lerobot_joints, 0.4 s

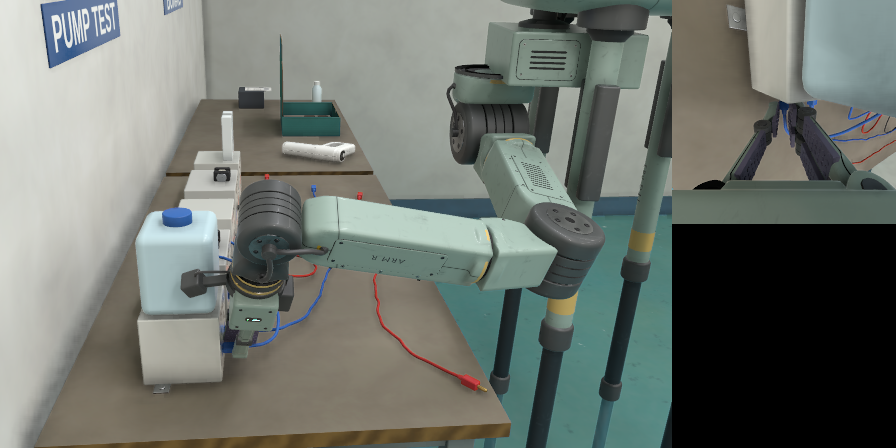R joints -99 79 78 90 73 93 -2, 598 355 49, 23 -44 -87, 12 -87 47, 11. Torso joints 570. Base. Camera 457 1097 512, 2 -93 -36, -100 -3 2
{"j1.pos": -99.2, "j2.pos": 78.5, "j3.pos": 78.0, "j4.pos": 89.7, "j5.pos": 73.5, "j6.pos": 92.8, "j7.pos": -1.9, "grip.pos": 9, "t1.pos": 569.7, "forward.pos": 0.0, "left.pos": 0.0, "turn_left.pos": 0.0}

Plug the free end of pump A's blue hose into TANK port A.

{"j1.pos": -99.4, "j2.pos": 78.5, "j3.pos": 78.0, "j4.pos": 90.0, "j5.pos": 73.5, "j6.pos": 92.8, "j7.pos": -2.0, "grip.pos": 21, "t1.pos": 569.7, "forward.pos": 0.0, "left.pos": 0.1, "turn_left.pos": 0.0}
